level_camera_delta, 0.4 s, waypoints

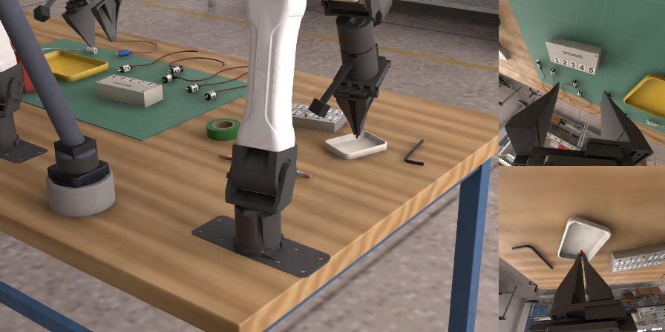R 166 539 1308, 16 93 31, -88 0 47, 5. L -315 460 1627, 47 88 7, -69 31 66, 75. Camera 1398, -1 42 91, 100 3 0

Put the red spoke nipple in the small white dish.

R500515500500500500497
